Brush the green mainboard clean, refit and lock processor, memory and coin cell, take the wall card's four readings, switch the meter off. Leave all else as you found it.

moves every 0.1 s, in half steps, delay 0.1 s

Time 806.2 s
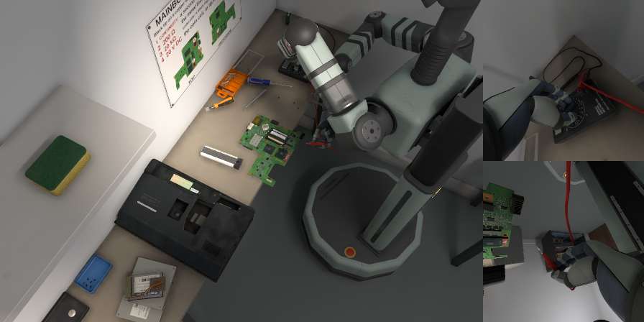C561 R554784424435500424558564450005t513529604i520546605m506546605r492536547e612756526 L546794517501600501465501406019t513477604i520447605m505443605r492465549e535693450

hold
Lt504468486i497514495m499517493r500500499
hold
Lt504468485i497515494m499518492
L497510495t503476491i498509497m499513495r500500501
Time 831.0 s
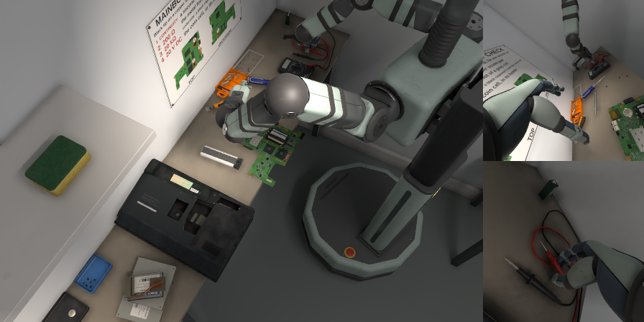C561 R559801545506600497543500590019t513524604i520556605m506555605r492534556e588706505 L496753444506594534482534408081t512510603i520411604m506411605r492466555e521665380

R502482499i500500501
R502464501i500499500m500499500
R504454501i500498500m501500500
R504456499i500498499
R504472499
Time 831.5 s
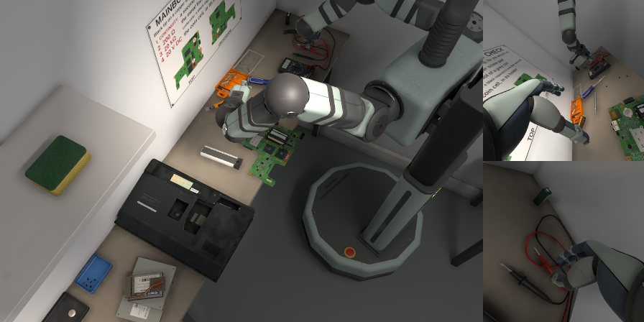C561 R559794545506600497543500590019t513524604i520556606m505555605r492534556e589701505 L496753444506594534482534408081t512510603i520411604m506411605r492466555e521665380

hold
hold
R502500499
R502494499t500498500i500502500m500502500
R502474499t500494500i500506500m500506500
R504450499t500491500i500509500m499509500
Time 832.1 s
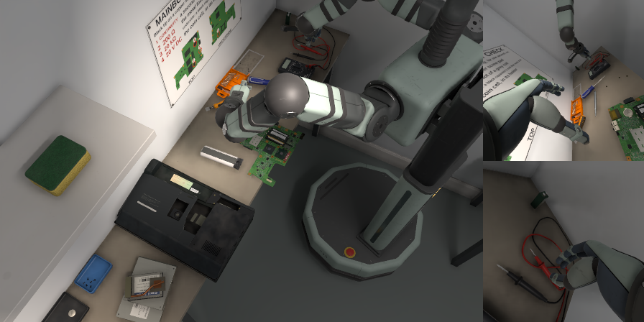C561 R559791545506600497543500590019t513524604i520555605m506555605r492534556e590698505 L496753444506594534482534408081t512510603i520411604m506411605r492466555e521665380

R509432494t500489500i500511500m499511500
R512426484t500489500i500511500m500511500
R518428474t500488500i500511500m500511500
R524434465t500488500i500511500m500511500
R527438460t500488500i500511500m500511500e526448495
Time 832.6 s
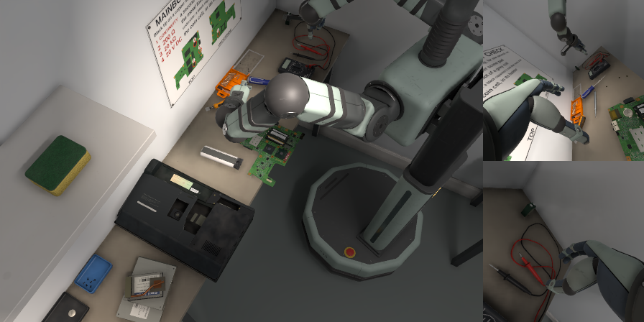C561 R561775542506600497543500590049t512509604i520570605m505570605r492534556e594684503 L496753444506594534482534408081t512510603i520411604m506411605r492466555e521665380

R527440460t500488500i500511500m500511500
R526444464t500489499i500511499m500511500
R523452469t500492499i500508499m500509500e522458480
R515470479e511474480
hold
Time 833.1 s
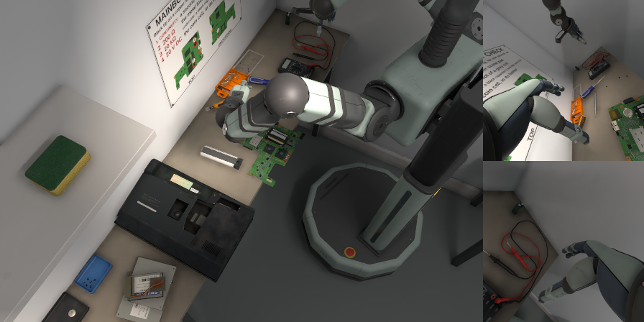C561 R567760532506600497543500590081t512491604i520588605m505587606r492534556e601670501 L497753444506594534482534408081t512510603i520411604m506411605r492466555e521665380

hold
hold
hold
hold
hold
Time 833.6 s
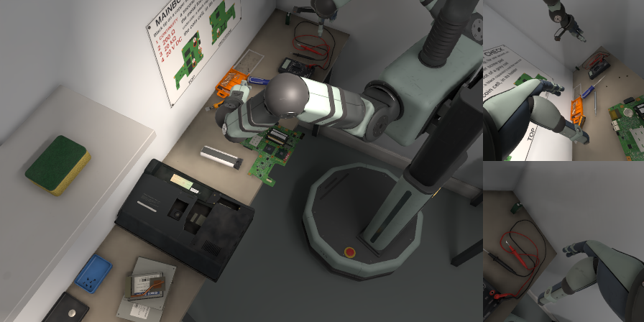C561 R567759531506600497543500590081t512490603i520589604m505589606r492534556e602669499 L496753444506594534482534408081t512510603i520411604m506411605r492466555e521665380

hold
hold
hold
hold
hold
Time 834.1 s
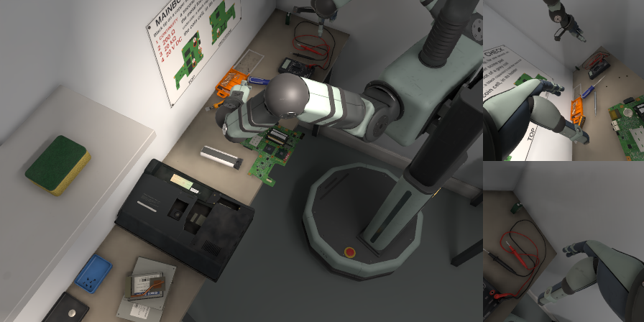C561 R567759531506600497543500590081t512490603i520589604m505589606r492534556e602669499 L496753444506594534482534408081t512510603i520411604m506411605r492466555e521665380

hold
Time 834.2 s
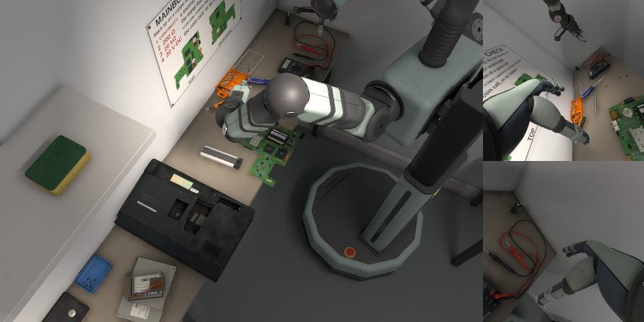C561 R567759531506600497543500590081t512490603i520589604m505589606r492534556e602669499 L496753444506594534482534408081t512510603i520411604m506411605r492466555e521665380

hold
hold
hold
hold
hold
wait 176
done
